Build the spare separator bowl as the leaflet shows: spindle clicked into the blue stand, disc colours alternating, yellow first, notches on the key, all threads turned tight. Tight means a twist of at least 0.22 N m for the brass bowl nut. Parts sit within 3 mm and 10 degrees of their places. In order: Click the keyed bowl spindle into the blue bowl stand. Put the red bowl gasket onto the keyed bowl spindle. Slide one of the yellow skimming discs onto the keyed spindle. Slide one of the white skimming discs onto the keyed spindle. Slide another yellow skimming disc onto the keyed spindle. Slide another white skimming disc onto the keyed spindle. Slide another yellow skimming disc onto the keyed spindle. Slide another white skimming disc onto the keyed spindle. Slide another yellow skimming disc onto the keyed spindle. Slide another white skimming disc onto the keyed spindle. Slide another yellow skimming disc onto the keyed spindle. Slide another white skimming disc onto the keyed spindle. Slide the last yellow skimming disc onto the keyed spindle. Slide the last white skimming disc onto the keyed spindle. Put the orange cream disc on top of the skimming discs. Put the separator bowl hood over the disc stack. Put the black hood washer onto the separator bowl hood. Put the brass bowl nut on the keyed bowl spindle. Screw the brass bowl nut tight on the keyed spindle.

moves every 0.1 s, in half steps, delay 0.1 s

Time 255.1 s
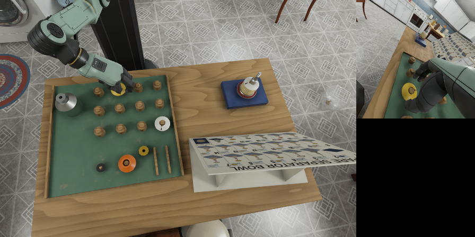C569 R450661343500600500599500483067t519513649i531599650m509599650r487548579e428630425

R500524500
R500514500
hold
hold
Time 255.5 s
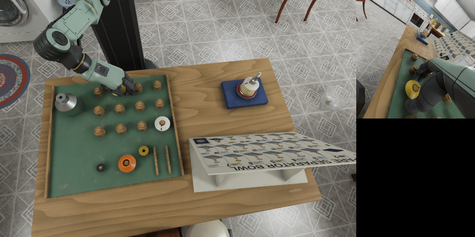C569 R450667344500600500599500483067t519513649i531599650m509599650r487548579e428630427

Rt500502500i500498500m500498500
Rt500505500i500495500m500495500
Rt500509500i500491500m500491500
Rt500510500i500495500m500495500
Rt500504500i500495500m500495500
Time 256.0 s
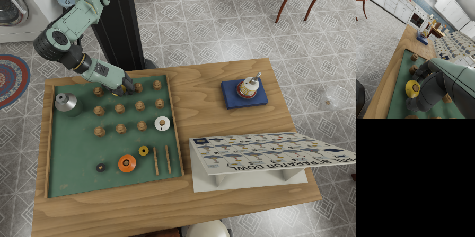C569 R450667344500600500599500483054t519519649i531592650m509593650r487548579e428630427

Rt500500499i500499500m500499500
Rt500505499i500496500m499495499r500500498
Rt501513498i499494499m499494498r500500496
Rt501515498i499493499m499493498
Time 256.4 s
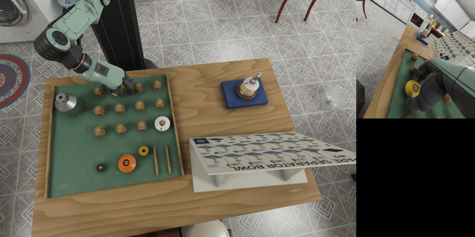C569 R450667344500600500599500483052t519520648i531591650m508591650r487548578e428630427

Rt501516498i499492499m500492499r500500496
Rm500492499r500500497
Rr500500497
Rm500492498r500501497
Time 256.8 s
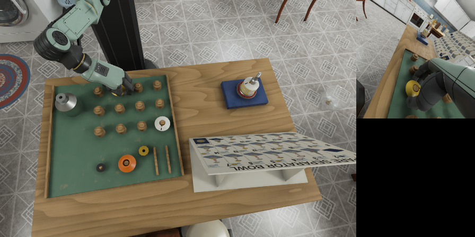C569 R450667344500600500599500483049t520521649i530590650m508590650r487548574e428630427

R500498500
R500496500r500501497
R500488500
R500468500r500501497
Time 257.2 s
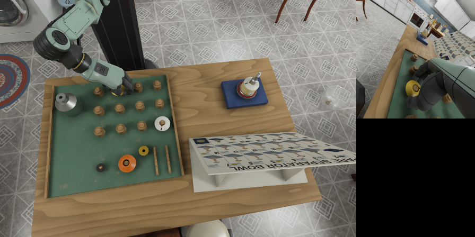C569 R450667344500600500599500483049t520521649i530589650m508590650r487549571e428630427

R504452499500502500500
R522454500500510500500
R542464501502518500500t500515498r500502499
R562472502502526500500
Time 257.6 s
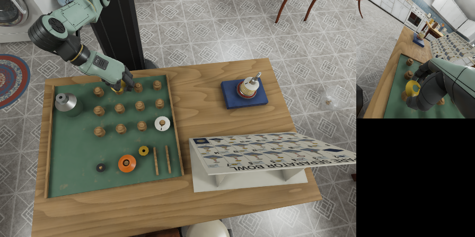C569 R453657344500600500597500478049t520521649i530589650m508590650r487550568e428630425

R581476503500534500500
R589478502498536498500
R589476502498536498500
R585476501498536498500
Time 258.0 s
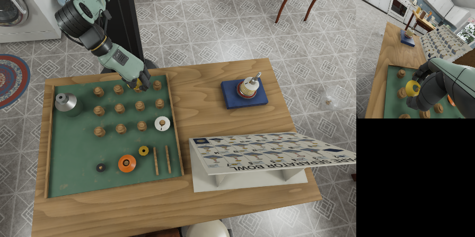C569 R470652344499600500589501454049t519521649i530589650m508590650r487552567e428630430

R583476501498536498500
R583478501498534498500
R583478501498534498500
R585478501498536498500
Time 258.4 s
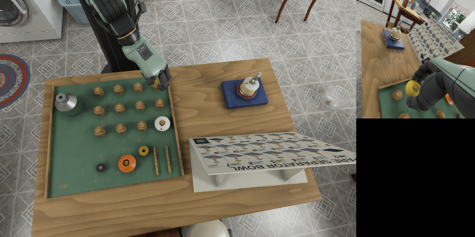C569 R489647344499600500574501432049t519521649i530589650m508590650r487552567e428630428

R589476502500536498500
R589474500500536498500
R589476500498536498500
R591476502498538500500
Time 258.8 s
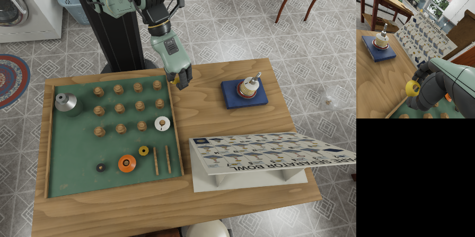C569 R508642344500600500552500414049t519521649i530589650m508590650r487552567e435629420

R591474502500538500500
R591474502500536498500
R589476502500536498500
R589476500500536500500
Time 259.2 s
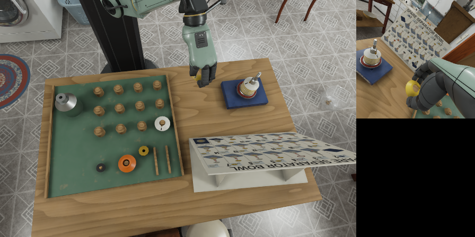C569 R528636344500600500525500403049t519521649i530589650m508590650r487552567e452626412

R589474500500536500500
R589474502500538500500
R589474502500538500500t499515498m501492498
R587478502500534500500
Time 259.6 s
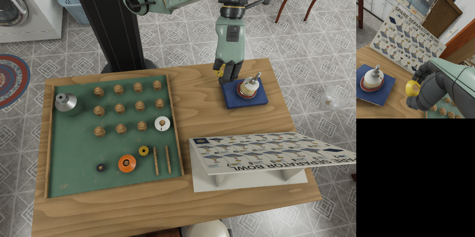C569 R548631344500600500496500400049t519521649i530589650m508590650r487552567e473617406

R583482501500532500500
R577488502498530498500
R567492501498528498500
R562496502500526500500
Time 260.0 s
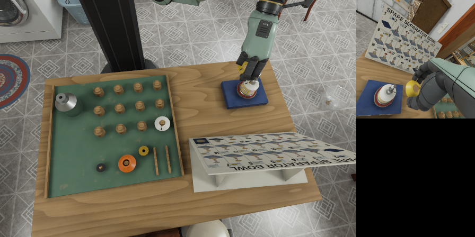C569 R566628344500600500471500404050t518521649i530589650m509590650r487552567e493603403

R557504501500522500500
R547520499500518498500
R530538501500512498500t501516498
R512552500
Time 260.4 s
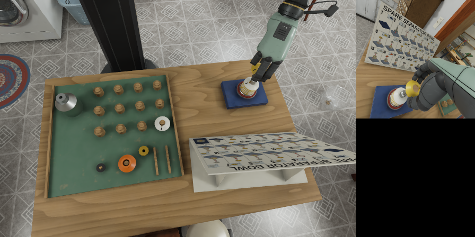C569 R577631344499600500456500410050t518521649i530589650m509590650r487552567e506589401

R502558500
R498554500
R500538500
R500518500
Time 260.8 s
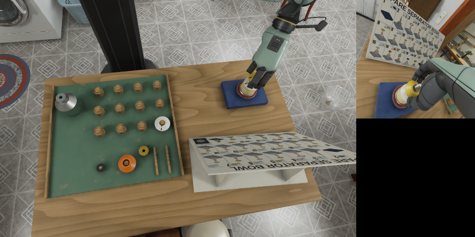C569 R578642344499600500455500411049t518521649i530589650m509590650r487552567e507588401

Rt502516497
hold
hold
hold
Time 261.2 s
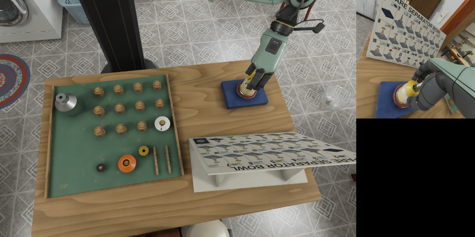C569 R578644344500600500455500411049t519521649i530589650m509590650r487552567e506588401

R498504498500492500500
R498510498500490500500
R498510498500506500500
R500506500500520500500
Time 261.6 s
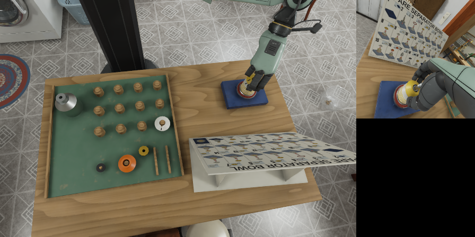C569 R578645344500600500459500409049t519521649i531589650m509590650r487552567e505590401

R502502500500504500500
R500502500500484500500
R498502500500496500500
R498504500500516500500
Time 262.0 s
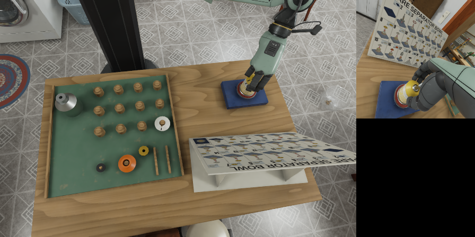C569 R578646344500600500457500409049t519521649i530589650m509590650r487552567e506589401

R500504500500504500500
R500504500500482500500
R500502500500488500500
R498502500500506498500
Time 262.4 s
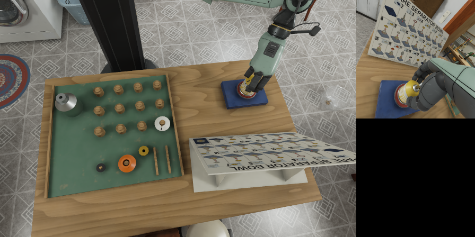C569 R578647344500600500459500409049t520521649i531589650m509590650r487552567e505589401

R500512500
R500520500500504500500
R500514500
R500504500
